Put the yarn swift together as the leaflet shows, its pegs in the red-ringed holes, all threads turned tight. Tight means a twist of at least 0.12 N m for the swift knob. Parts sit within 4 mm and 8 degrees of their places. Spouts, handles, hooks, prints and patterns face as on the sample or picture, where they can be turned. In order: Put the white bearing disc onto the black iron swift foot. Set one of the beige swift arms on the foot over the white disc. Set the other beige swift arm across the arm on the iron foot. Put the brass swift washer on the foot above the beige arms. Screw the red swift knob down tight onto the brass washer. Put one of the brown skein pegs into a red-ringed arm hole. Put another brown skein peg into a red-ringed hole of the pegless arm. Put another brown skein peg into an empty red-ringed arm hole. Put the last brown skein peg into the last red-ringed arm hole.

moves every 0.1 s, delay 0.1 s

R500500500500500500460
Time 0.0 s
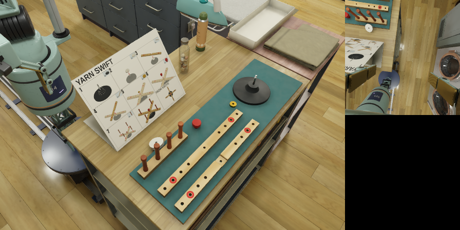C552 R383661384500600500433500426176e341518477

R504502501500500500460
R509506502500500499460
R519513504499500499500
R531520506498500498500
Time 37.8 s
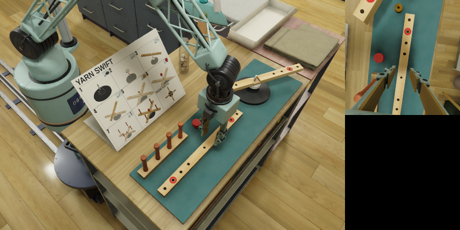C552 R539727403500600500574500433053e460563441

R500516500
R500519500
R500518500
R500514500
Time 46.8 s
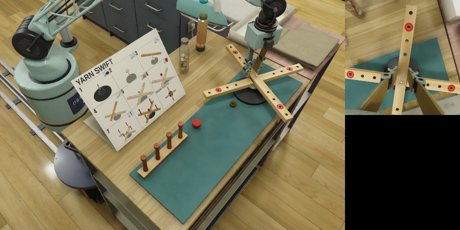C552 R593719488500600500593500536035e487581490

R500505500
R500505500
R500505500
R500503500
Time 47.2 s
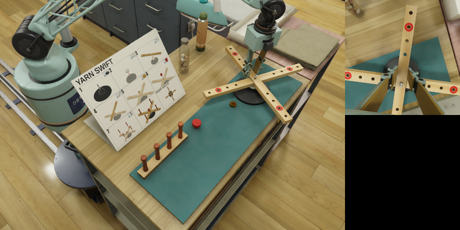C552 R593721488500600500593500536035e488582490

R500501500
hold
hold
R500501500500500500515
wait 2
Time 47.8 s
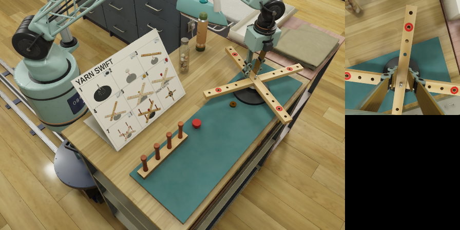C552 R593722488500600500593500536035e488582490

hold
hold
hold
R500497500
R500492500
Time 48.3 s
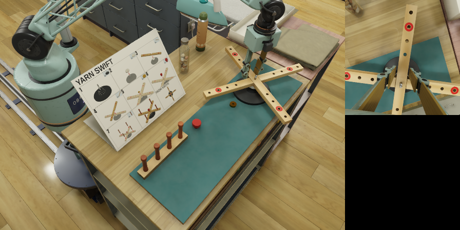C552 R593722488500600500593500536050e488582490

R499482498
R497470495
R490465487500500500495
R481470474
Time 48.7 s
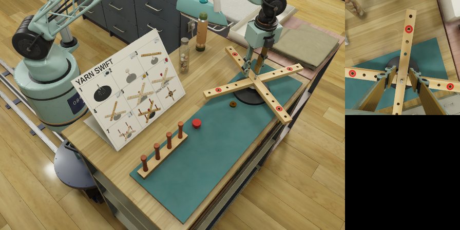C552 R592714487500600500593500536050e485579490

R475482463
R471493458
R471503458
R472513460
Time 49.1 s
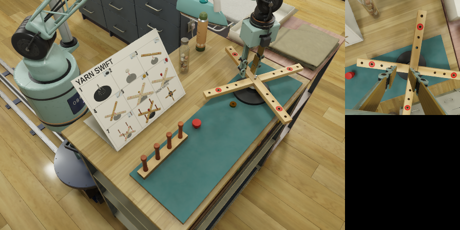C552 R582705473501600500593499536045e476567482

R477525467
R484537476
R491541487
R497536495
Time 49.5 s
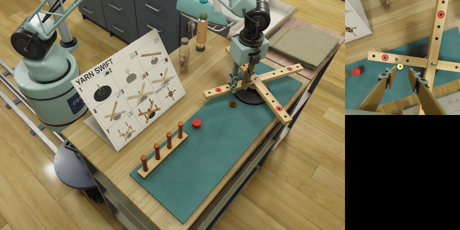C552 R572716458501600501593499536045e474566473

R499525499
R500516501
R500510501
R500505500
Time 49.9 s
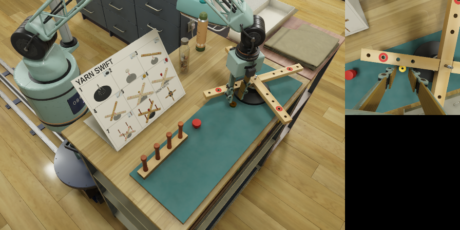C552 R571728457500600500593500536045e478572472

R500502500
hold
hold
hold
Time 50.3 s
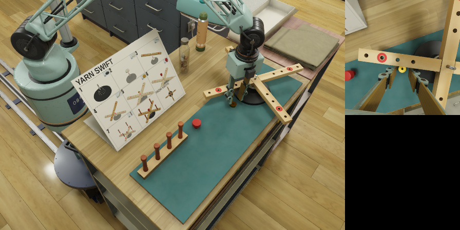C552 R571729457500600500593500536045e479572472

R500506500
R500513500
R500518500
R500517500
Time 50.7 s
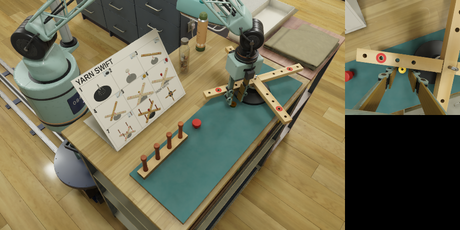C552 R571732457500600500593500536045e480573472

R500512500
R499506500
R499502500
hold
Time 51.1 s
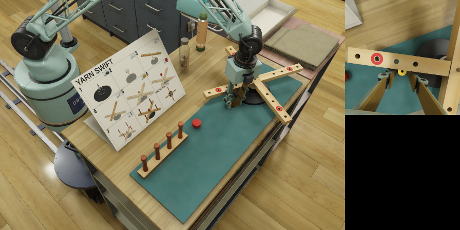C552 R571737457500600500593500536045e482576472

hold
R500500500500500500477
hold
hold
hold
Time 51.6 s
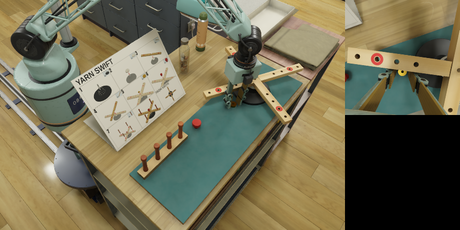C552 R571738457500600500593500536043e482576472

hold
hold
hold
hold
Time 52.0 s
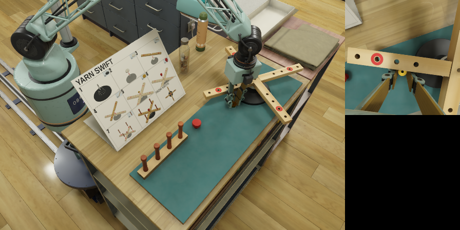C552 R571738457500600500593500536030e482576472

R500493500
R500485500
R500471500
R500460501
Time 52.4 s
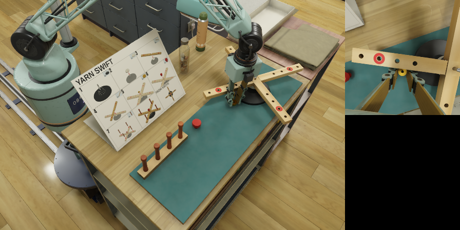C552 R571733457500600500593500536030e481575472

R501451501500499501500
R503448503500497501500
R510454509501492501500
R517463515500486501500
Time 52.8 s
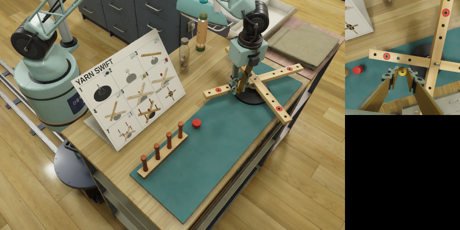C552 R572712458501600500592499539030e473565473

R522477518500483501500
R523488519500482501500
R524496520500481500500
R523500520500481499500
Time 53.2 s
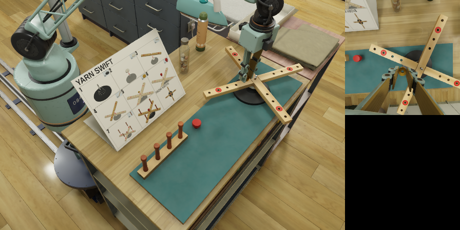C552 R581702466499600500579501562030e475566478

R523501520500481499500
R522502520501482499500
R523504519501482499500
R520506517501483499500
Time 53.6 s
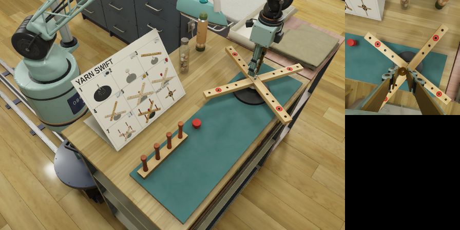C552 R591703475499600499558501581030e481574482

R514509512500487499500
R507512506500491499500
R503511502501495498500
R500508500501498499500
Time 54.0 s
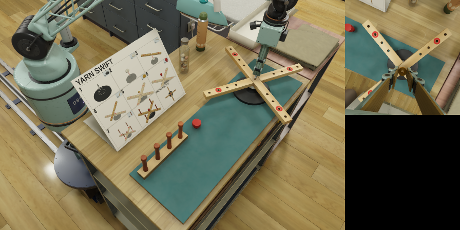C552 R596707479499600499542501591030e486580485

R500504500500499499500
R500503500500499500500
hold
hold
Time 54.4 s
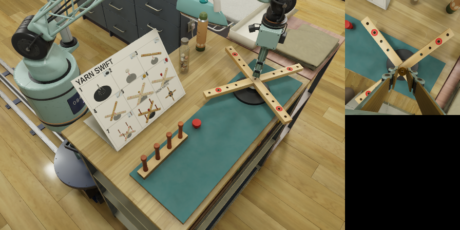C552 R596709479500600500541500591030e487581485

hold
hold
R500502500
R500504500
R500506500
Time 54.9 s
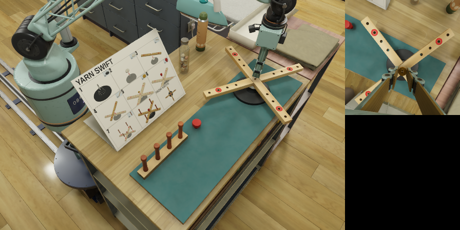C552 R596709479500600500541500591030e487581485

R500506500
R500505500
R500505500
R500506500
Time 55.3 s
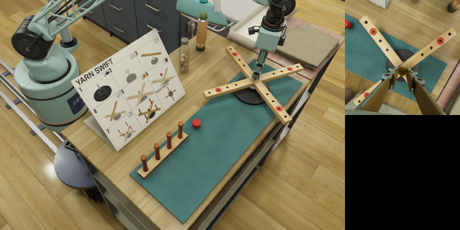C552 R596712479500600500541500591030e487582485

R500506500
R500505500
R500505500
R500506500
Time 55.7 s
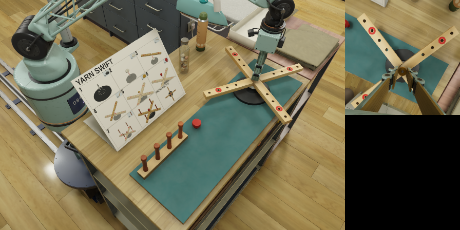C552 R596714479500600500541500591030e488583485

R500506500
R500504500
R500504500
hold
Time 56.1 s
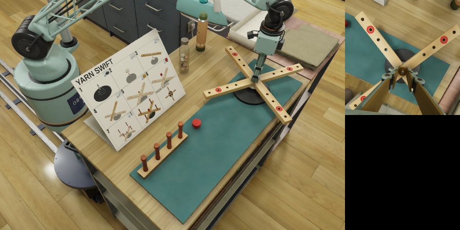C552 R596717479500600500541500591030e489584485

hold
R500501500500500500515
hold
hold
hold
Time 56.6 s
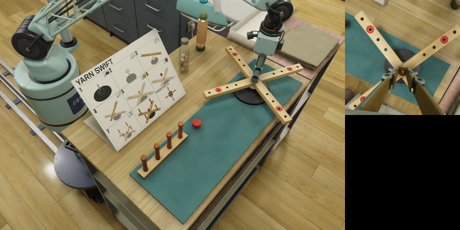C552 R596717479500600500541500591032e489584485

hold
hold
hold
R500494500
R499487499500500500512
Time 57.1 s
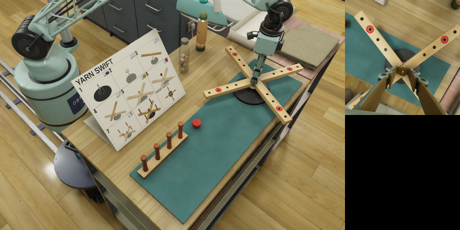C552 R596717479500600500541500591045e489584485

R493478495500501500500
R484475488500502500500
R472485479500504500500
R463499472500505500500
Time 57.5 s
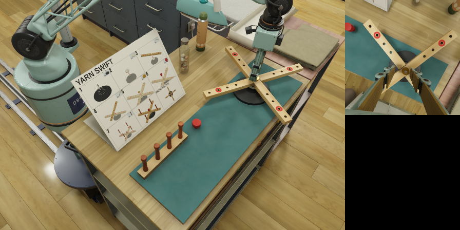C552 R591708476501600500543500590057e484577484

R460507469500506501500
R458506468500506501500
R458505468500505501500
R459505468500505502500
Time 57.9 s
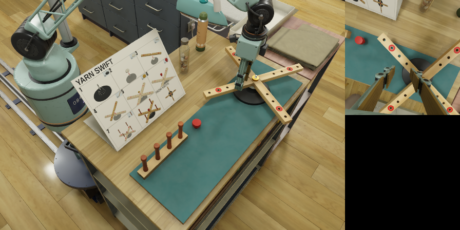C552 R574710462502600500550499586057e474565477

R460506468500506502500
R459507469500506502500
R458506468499506502500
R459506468499506502500
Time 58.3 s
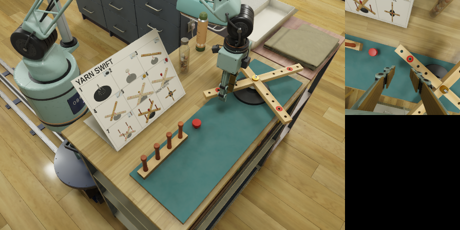C552 R555713448502600501558499582057e464557469

R460506469499505502500
R459506468499505502500
R460506469500506502500
R462507471500506502500
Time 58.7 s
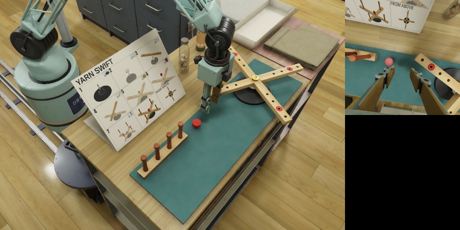C552 R537716435501600500565499576057e455551461

R471510477499504502500
R481513486499503502500
R492513493
R498511498
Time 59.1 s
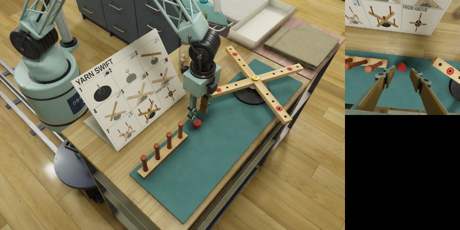C552 R526721426501600501569499572057e450549455

R500506500
R501504500499500500500
hold
hold
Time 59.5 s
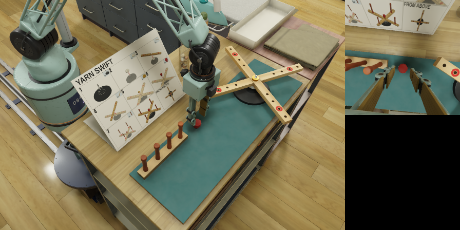C552 R526723426500600500569500572057e452551454

hold
hold
R500504501
R500510501
R500517501
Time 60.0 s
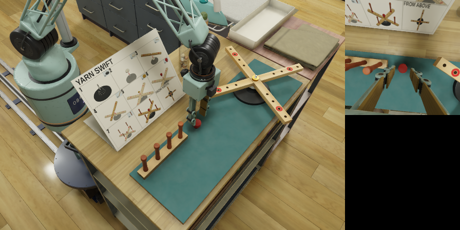C552 R526724426500600500569500572057e453551454

R500520501
R501518501
R500513501
R499508500
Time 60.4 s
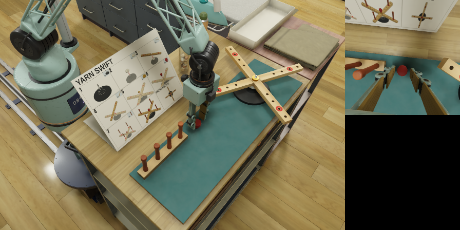C552 R526732426500600500569500572057e457555453

R500505500
hold
R500500500
R499499500500500500477
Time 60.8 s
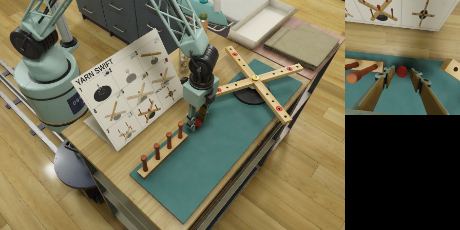C552 R526734426500600500569500572057e458556452

hold
hold
hold
hold
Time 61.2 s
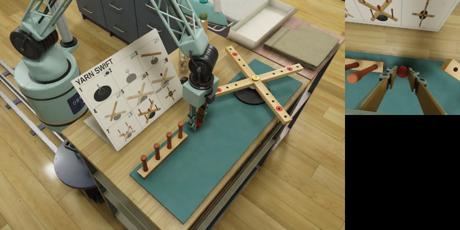C552 R526734426500600500569500572039e458556452

hold
R500500500500500500494
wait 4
R500494500
R501485500
R503472502
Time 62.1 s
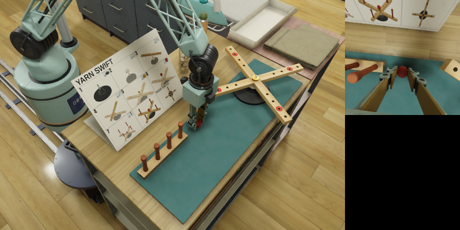C552 R526733426500600500569500572038e458556452

R507463505500499500500
R516459512500497501500
R526463520500495501500
R536474527500494501500
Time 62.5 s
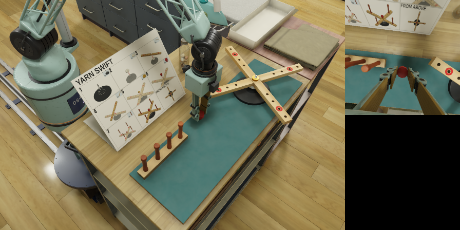C552 R529718429501600500568500573038e452549457

R540483531500493500500
R543490532501493500500
R543492533501492499500
R543493533501492499500
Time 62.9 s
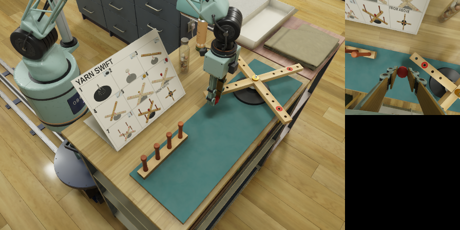C552 R546709441499600499560502580038e457551465

R543492533501493498500
R543492533501493498500
R543493533501492498500
R543493532501492499500
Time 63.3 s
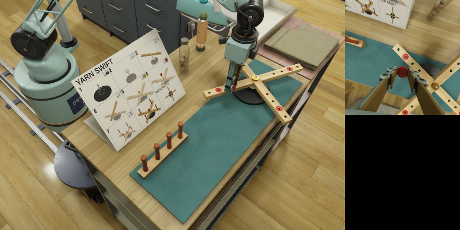C552 R564705455499600499551501586038e467559473

R544493532501493499500
R543493532501493498500
R541493532500493498500
R535495527500494498500
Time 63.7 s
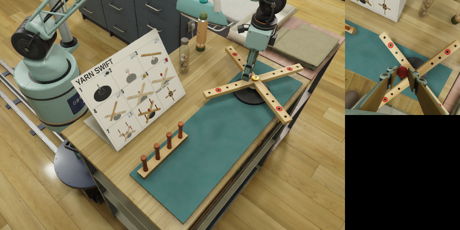C552 R583702469498600500541501591038e477569480

R528500521501495498500
R517506513501496498500
R509511506
R503512502501499499500
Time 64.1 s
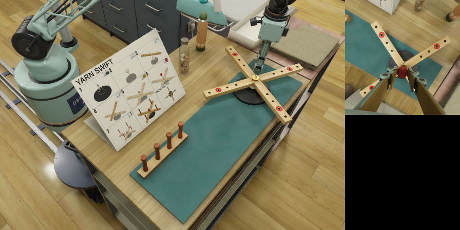C552 R595701479499600499534501594038e485578485

R501508500
R500504500
R500503500
R500502499
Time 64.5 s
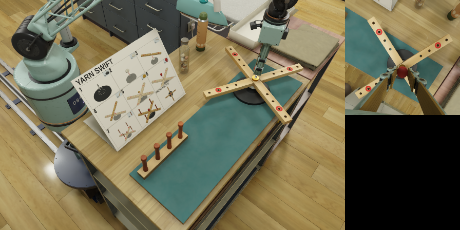C552 R596705479499600500533500594038e486580485

hold
hold
hold
R500501500
R500503501
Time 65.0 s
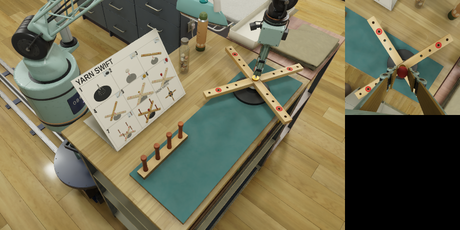C552 R596705479499600500533500594038e486580485

R500504501
R500504500
R500504499
R500505500
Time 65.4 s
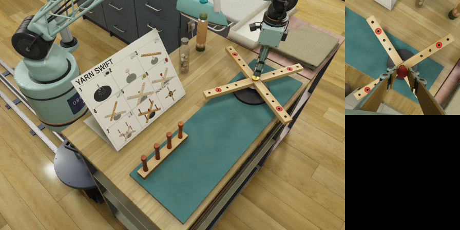C552 R596707479499600500533500594038e486580485

R500505500
R500505500
R500504500
R500504500
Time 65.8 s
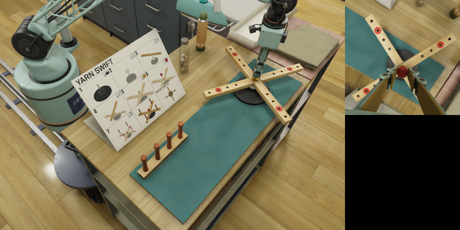C552 R596709479499600500533500594038e487581485

R500503500
R500500500
hold
hold
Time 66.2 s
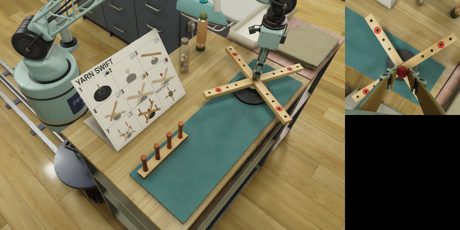C552 R596709479499600500533500594038e487581485

hold
hold
hold
R501500500500516499500
R501500500500533499500
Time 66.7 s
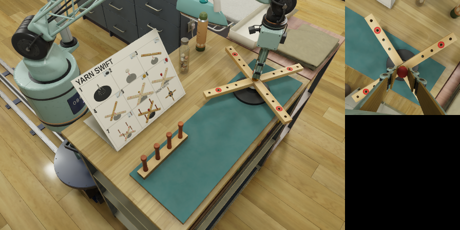C552 R596709479499600500536500593038e487581485

R501501500500540500500
R501501500500540500500
R500501500500540499500
R500501500500540500500
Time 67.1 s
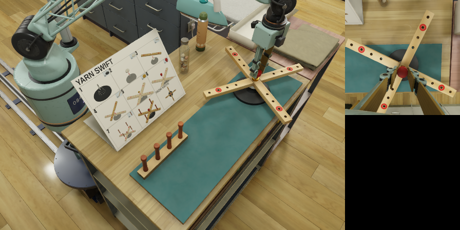C552 R596709479500600500582500557038e487581485

R500501500500539500500
R500501500500539500500
R500501499500540500500
R500501499500540500500
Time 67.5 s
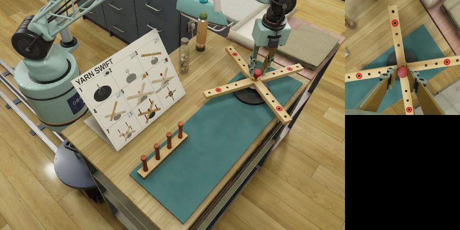C552 R596710479500600500600500500038e487581485

R500501499500540500500
R500501500500539500500
R500501500500539500500
R500501500500539500500
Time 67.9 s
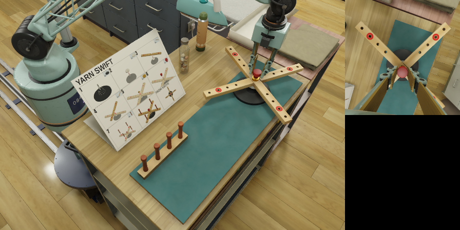C552 R596710479500600500581500442038e487581485

R499501499500540500500
R500501499500540500500
R499501500500540500500
R499501500500539500500
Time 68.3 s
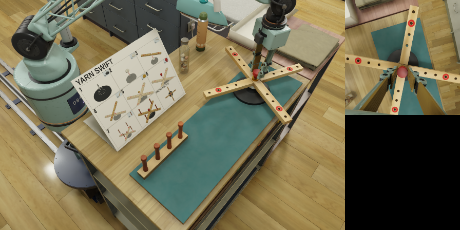C552 R596710479500600500533500406038e487581485

R499501500500539500500
R499501500500540500500
R499501500500540500500
R499501500500540500500
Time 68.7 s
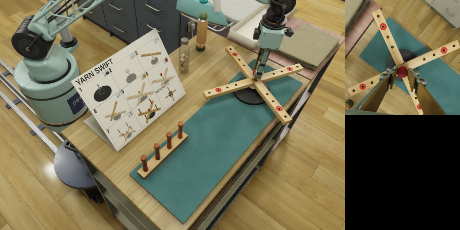C552 R596710479500600500473500404038e487581485

R499501500500539500500
R499501500501539500500
R499501500501540500500
R499501501500540500500
